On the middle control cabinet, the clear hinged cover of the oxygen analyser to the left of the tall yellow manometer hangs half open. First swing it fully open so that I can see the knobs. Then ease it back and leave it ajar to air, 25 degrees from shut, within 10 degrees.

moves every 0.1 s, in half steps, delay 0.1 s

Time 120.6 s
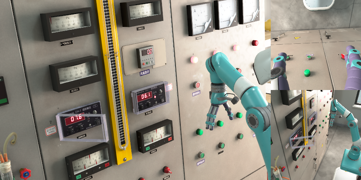C516 R569634584500600500420500440106t500437622i510562623m490562623e594616536

hold
R500496500
R500486500e500486500
R500474500e500472500
R500460500e499462501
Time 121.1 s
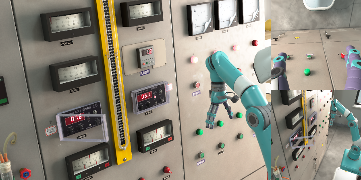C516 R569632584500600500420500440106t500437622i510562623m490562623e594615536

R501452501e499458501
R499446501e500456500
R499448501e499456499
R500450500e500458500
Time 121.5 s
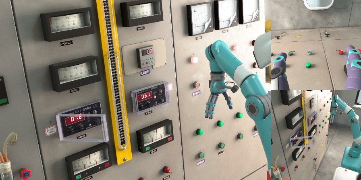C516 R569622584499600501420500440106t500437622i510562623m490562623e594606536

R501452501e499458501
R500452503e499458501
R499452501e499458501
R500452500e499458501
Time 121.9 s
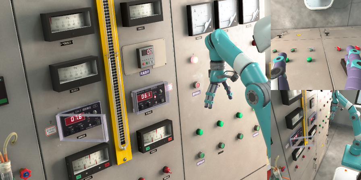C516 R569612584499600502420500440106t500437622i510562623m490562623e594596536

R500452500e499458501
R500454503e499458501
R500456503e499458501
R500460500e497458503
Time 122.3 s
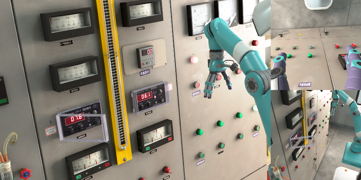C516 R569602584499600501420500440106t500437622i510562623m490562623e594586536

R500470500e500464500
Re500482500
hold
R500500500
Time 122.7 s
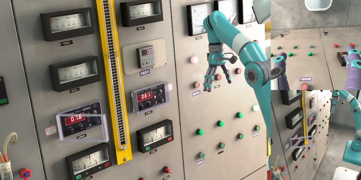C516 R569597584500600500420500440106t500437622i510562623m490562623e594578536

hold
hold
R490502485504498504500t500501500i500499500m500499500
R476504468509494511500t500510500i500490500m500490500
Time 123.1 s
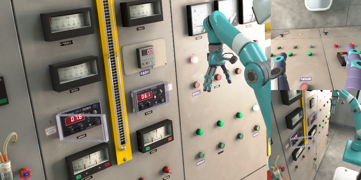C516 R569597584500600500420500440106t500437622i510562623m490562623e593578536

R455506445514492520500t500512500i500488500m500488500
R441508431519490527500t500511500i500489500m500489500
R434510424520488531500t500508499i500490499m500490499
R433510423520488531500t500507499i500490499m500490499
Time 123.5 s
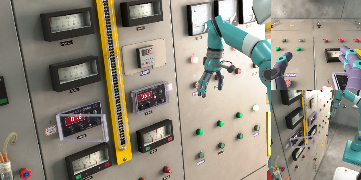C516 R558599572484598512425495434087t500449623i510550624m490550624e600574521

R433510423520488531500t500506500i500489500m500489500
R433510423520486531500t500506500i500495500m500495500
R433510423523486531500t500507500i500495500m500495500
R433510426523488531500t500501500i500498500m500498500
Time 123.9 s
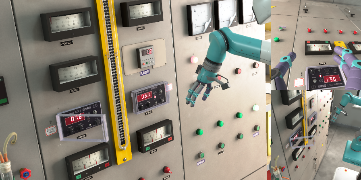C516 R541602553458587525434490425069t500457622i510540623m490540623e617574505

R431510427522488529500t500509500i500489499m500489499
R428510427520486531500t500502500i500499500m500499500
R428512427520486531500t500503500
R428512427522486529500
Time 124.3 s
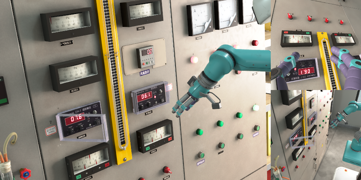C516 R527604539440573533442489419059t500462622i510535623m490535623e624575507

R426510430522486529500i500502500m500502500
R424510432522486529500
R421508432523486531500
R419508435523486531500
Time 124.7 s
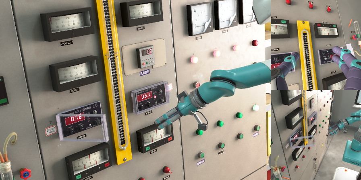C516 R509606522421550536453491412062t500461622i510537623m490537623e618574514

R417508439523484531500
R413506443523484531500
R412502453522486529500
R413500466520488528500
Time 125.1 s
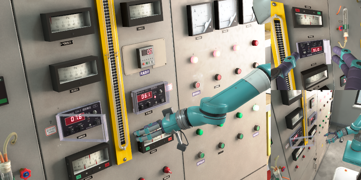C516 R493607511411529534463495407062t500461622i510537623m490537623e606573512

R433498482516490524500
R456494496512492517500
R479494502
hold
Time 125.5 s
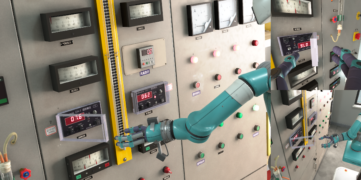C516 R480607507406513530469500405062t500461622i510537623m490537623e592574508

hold
hold
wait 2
R487500504500502500500
R473498510500504500500
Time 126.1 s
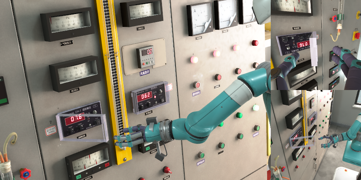C516 R479607508406512531469500405062t500461622i510537623m490537623e591575507

R455500515500506500500
R441500515501506501500
R435500504501506501500
R436498488500508500500
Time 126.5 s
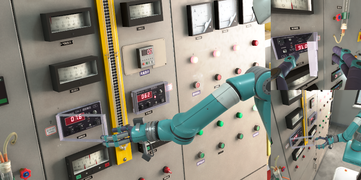C516 R469607510407512535465500406062t500461622i510537623m490537623e583577506

R449498464500508500500
R461500445500508500500
R462500441500508500500
R458500443500506500500
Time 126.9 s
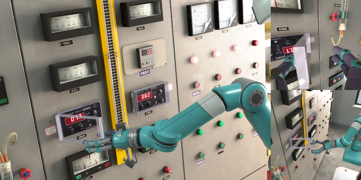C516 R457606500410513541458500409062t500461622i510537623m490537623e568585498

R454500447501506501500
R451498453500506503500
R453498462499506501500
R459500471500506500500
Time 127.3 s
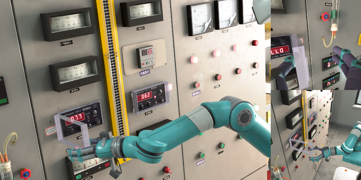C516 R448606491412512545454500411062t500461622i510537623m490537623e560593492

R466500478
R471498483501502501500
R481496490
R489498494
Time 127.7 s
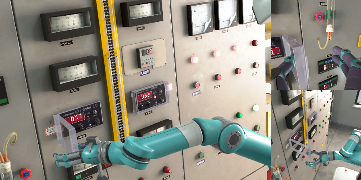C516 R441607486413513548452501412062t500461622i510537623m490537623e550605487

hold
hold
Rt500502500
hold
R501500501t500503500
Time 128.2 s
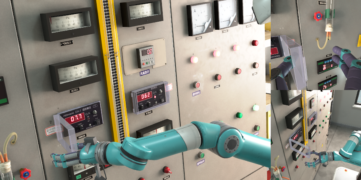C516 R440606486413512548452500412063t500460622i510537623m490537623e549608486

R503500511
R509498525
R519498546500498500500t500501500
R530498560500496500500t500499500
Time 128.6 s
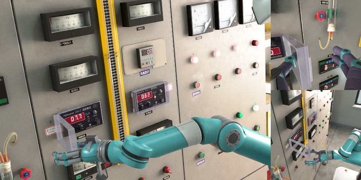C516 R442606491413512547453500412061t500463622i510537623m490537623e552601490

R543500562499496499500
R549500556499496499500
R557502547500496500500
R561502543500496500500
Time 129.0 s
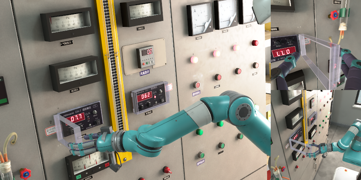C516 R450606502411512544456500410061t500462622i510538623m490538623e561590497

R559500546499496499500
R554500550499496499500
R547502557500496500500
R540502562501496499500
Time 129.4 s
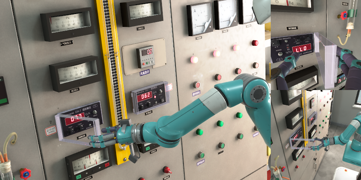C516 R463606513409512541459500409062t500462622i510538623m490538623e574581504

R532500565500496497500
R526500565499496499500
R519500561500496500500
R511500555
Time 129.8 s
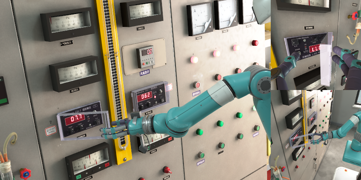C516 R470606528408512537463500407062t500462622i510538623m490538623e584577511

R505500544500498500500
R503500534
R502500524
R500500514500500500500
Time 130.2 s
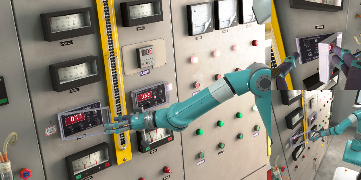C516 R471606536407512536464500407062t500462622i510538623m490538623e585576513

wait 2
R500500500
hold
R503500500t500496500i500504500m500504500
R514500494t500487500i500513500m500513500
R529500484t500479500i500518501m500518501
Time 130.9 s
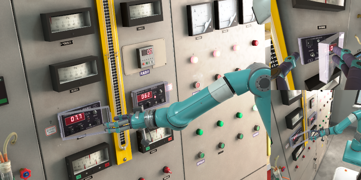C516 R471606537407512536464500407065t500460622i510539623m490539623e586576513

R552498472t500480500i500519500m500519500
R570498462t500487500i500512500m500512500
R577500458i500509499m500509499
R573500459t500497500
